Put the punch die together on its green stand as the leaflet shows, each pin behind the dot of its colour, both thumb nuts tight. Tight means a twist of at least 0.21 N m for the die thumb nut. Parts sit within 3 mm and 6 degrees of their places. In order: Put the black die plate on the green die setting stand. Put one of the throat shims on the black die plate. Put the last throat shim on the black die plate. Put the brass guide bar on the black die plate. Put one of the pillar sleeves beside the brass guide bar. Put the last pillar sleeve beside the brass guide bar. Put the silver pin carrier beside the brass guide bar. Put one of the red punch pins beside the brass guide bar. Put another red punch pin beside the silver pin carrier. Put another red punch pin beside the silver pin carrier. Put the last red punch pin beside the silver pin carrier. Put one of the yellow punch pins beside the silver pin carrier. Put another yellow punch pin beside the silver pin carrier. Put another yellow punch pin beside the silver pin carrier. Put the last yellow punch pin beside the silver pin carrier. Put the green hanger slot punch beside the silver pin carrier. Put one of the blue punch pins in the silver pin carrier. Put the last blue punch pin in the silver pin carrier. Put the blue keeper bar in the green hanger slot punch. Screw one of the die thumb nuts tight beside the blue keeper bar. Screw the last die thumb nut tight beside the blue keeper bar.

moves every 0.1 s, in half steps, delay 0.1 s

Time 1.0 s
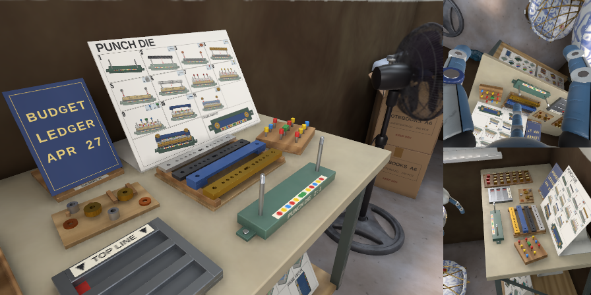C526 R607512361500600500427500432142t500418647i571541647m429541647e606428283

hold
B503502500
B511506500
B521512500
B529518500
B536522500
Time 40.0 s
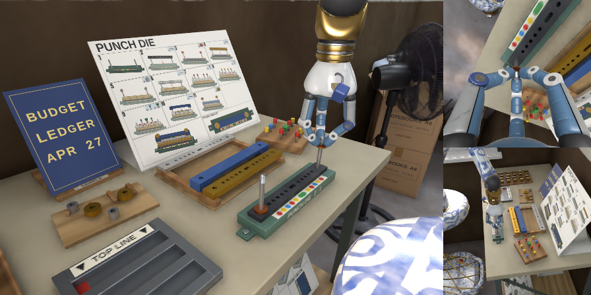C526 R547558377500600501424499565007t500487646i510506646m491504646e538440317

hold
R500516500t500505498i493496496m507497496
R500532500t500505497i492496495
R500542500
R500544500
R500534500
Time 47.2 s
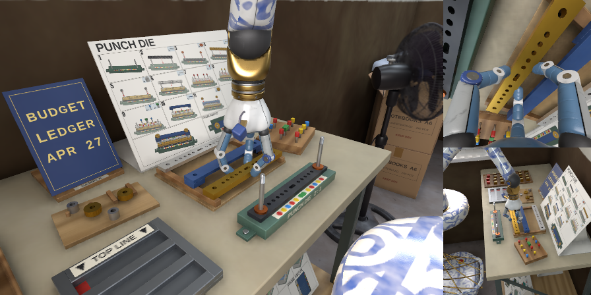C526 R510573376500600500427500569041t500480645i527518648m473518647e517454317

R501480498
R510464493
R520452483502502501500
R533438472
R542430464500502500500
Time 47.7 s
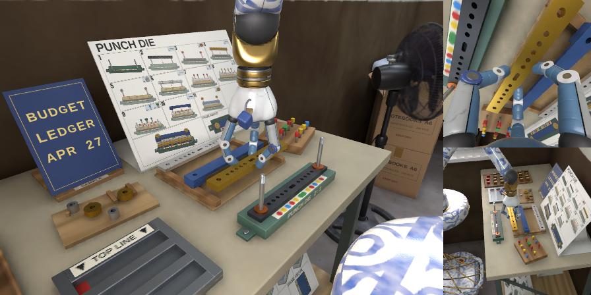C526 R513566374500600501428499569041t500480646i527518648m473518647e520450314

R548430459500502500500
R552438457500502500500
R549450457e555462456
R543462462498502499500e547472463
R530482473
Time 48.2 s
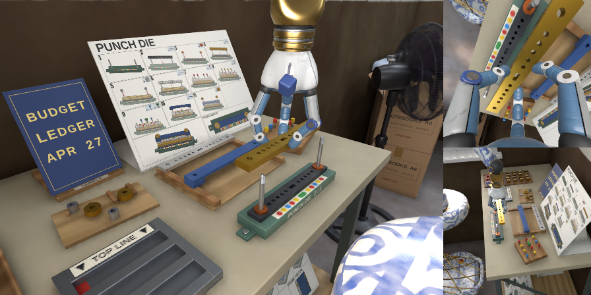C526 R526550363499600502429498571041t500480646i527518648m473518647e536436301

R523500482
hold
hold
R500496500
hold
hold
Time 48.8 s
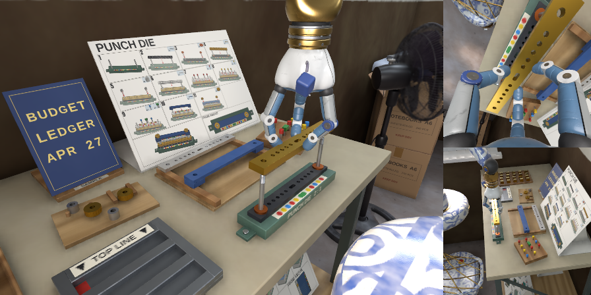C526 R530550360499600501430499571041t500479646i527518648m473518647e541433299

R500502500497500498500
R500506500495500496500
R499508502
R500508500498500499500
R503508500
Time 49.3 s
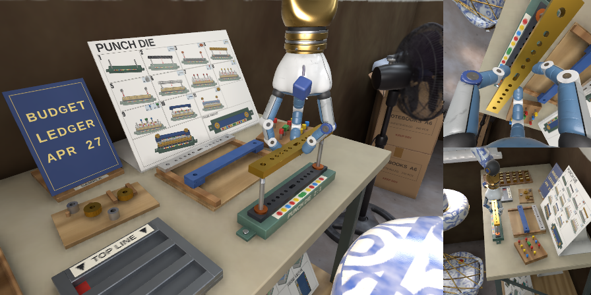C526 R530552360501600499430502571041t500479646i527518648m473518647e538435300

R500508500
R500506500
hold
hold
hold
R499500502494500501500
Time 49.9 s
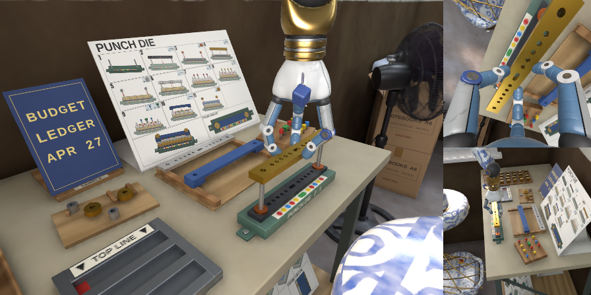C526 R530554360501600499430502571041t500479646i527518648m473518647e536436302

R500502503488500499500
R499502504
R499502502496500499500
R500510503
R502518501500500500500
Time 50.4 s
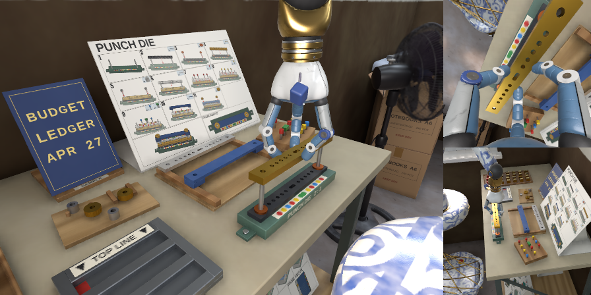C526 R530555360502600493430507571041t500479646i528517648m473517647e533438305

R501512498507500500500
R501506496512500501500
R500506497509500502500
hold
hold
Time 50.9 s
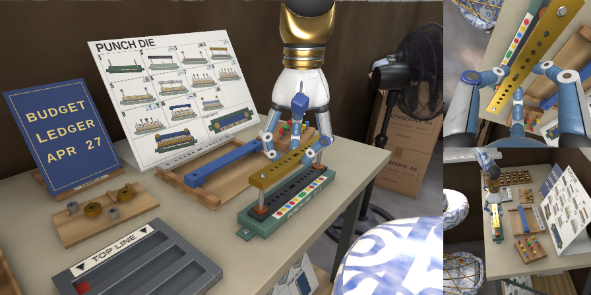C526 R530557360501600498430502571041t500479646i527517647m474517647e534437304

R500498500
R500492500498500499500
R500488500
R500484500
hold
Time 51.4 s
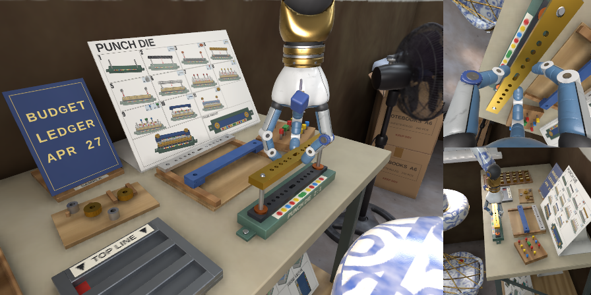C526 R530556360502600497430503571041t500479646i527517647m473517647e535437303

hold
R500496500
hold
R500496500498500499500
R497494500498500493500
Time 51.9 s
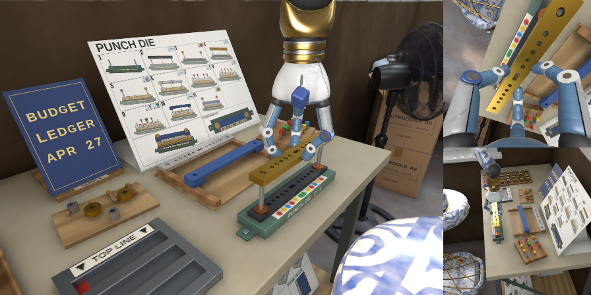C526 R530555360502600497430503571041t500479646i527517647m473518647e535437302

R497494500497500490500
R497498500498500493500
R499502502498500496500
R499510502
R500518500
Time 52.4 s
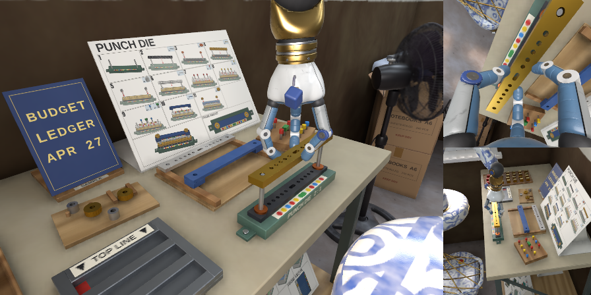C526 R530556360508600495430509571041t500479646i527517647m473517647e532438303

R502514501502500507500
R503502500504500511500
R503494500503500510500
hold
hold
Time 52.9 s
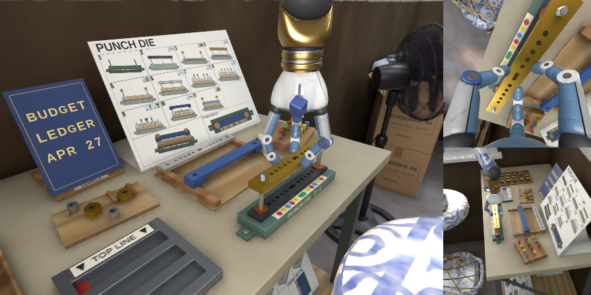C526 R530558360502600497430504571041t500479646i527517647m473517647e533438304

R500506500
R500520500497500500500
R500540500
R500552500e467528531
R500540500e476522522
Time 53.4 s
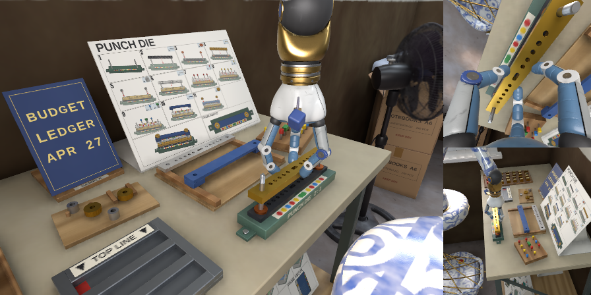C526 R530565360502600496430504571041t500479646i527517647m473517647e531440308

R500516500
hold
R500498500
hold
hold
R499498502502500501500t500516493i500499500m499499500
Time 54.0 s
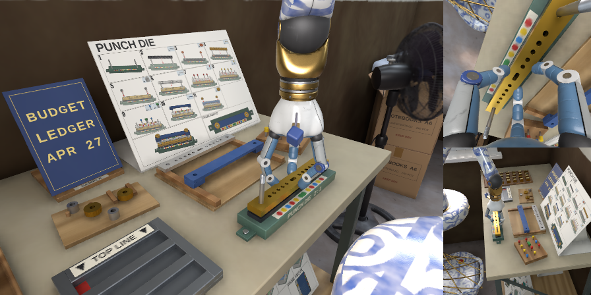C526 R530569360502600496430504571041t500479646i527517647m473517647e527444311

Rt500505498
R498498503t500499500i501500500m499500500
R495498506t500498500
Rt500499500i502500500m499500500
R495500504t500499500i502501500m498501500
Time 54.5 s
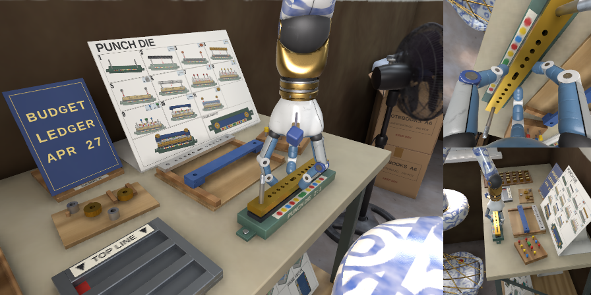C526 R529569360501600496430504571045t500476647i528518647m472518647e528443311

Rt500499499i503502500m497502500
R498498503i501501500m499501500
R499488502i499499500m501499500
R500478500i498499500m503498500
R500472500t500503499
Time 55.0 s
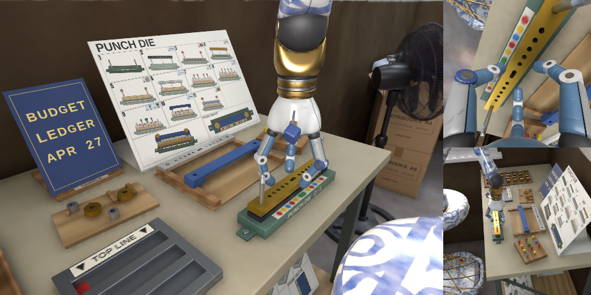C526 R529568361501600496430503571051t500472647i530519648m470519647e528443311

R500474500t500497500i498499500
R500484500t500495500i499498499m500499499
hold
Rm500499500
hold
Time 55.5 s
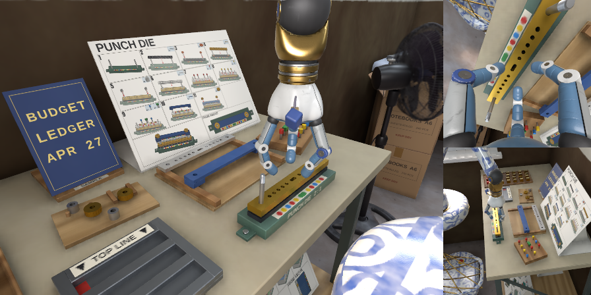C526 R529563361501600497430503571048t500469646i528516647m473517646e530441308

R500498500t500502500i498498500m501498500
R491490498t500508500i493496500m506496500
R481482496t500509500i491495500m504497500
R459482492t500504500i496498500m504497500
R438486489502498501500t500503500i496498500m504497500
R418494484t500501500i497498499m503498499
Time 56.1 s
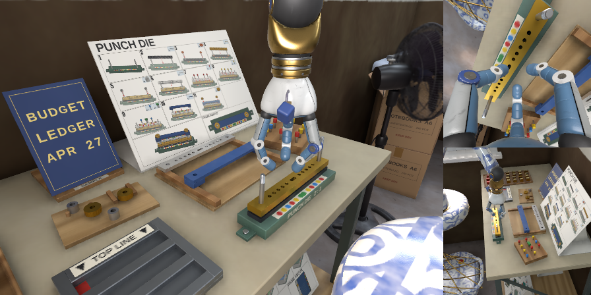C526 R524560360501600497430503571034t500477646i521512647m477513647e530440305

R402498482502496501500t500507498i490494496m509495496
R394502481502496501500t500501500i499499500m502499500e456522472
R396504480502496501500t500505498i493496497m507496497
R394508478502496501500t500497501i504502502m498502502
R393510480502496501500t500498501
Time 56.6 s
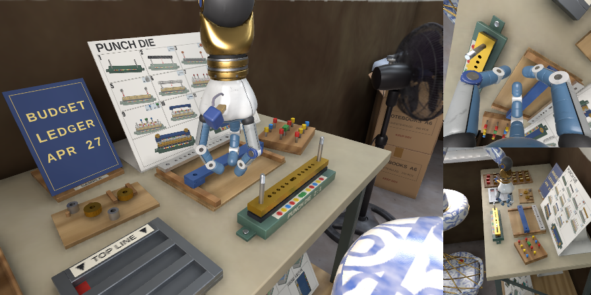C526 R498560355501600498428502569022t500480645i515509645m483509645e520445298

R393512480500496503500i505503502
R393516480502496504500m498501501
R394520481502496504500
R397522481e453550490
R409524482500498503500e457550491
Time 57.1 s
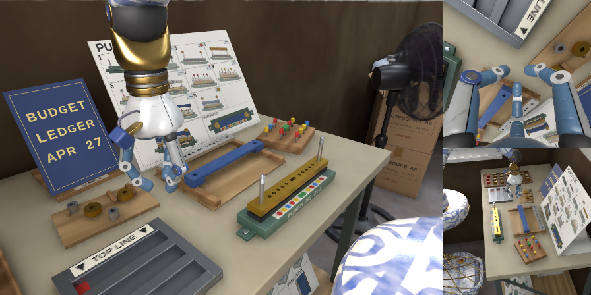C526 R470564349501600499425501566028t500478646i519511646m481511646e508455295

R428524486500496503500
R450522493
R468520496
R486512499
R496502502502500501500
